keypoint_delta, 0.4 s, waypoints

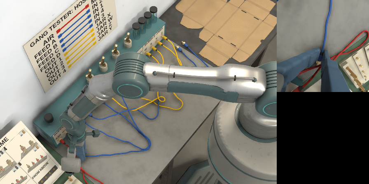R -270 1491 566, -1 97 -24, -4 -24 -97, 10. Camera 1502, -3 87 50, 100 3 0

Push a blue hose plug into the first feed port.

R524494498497499503492506523
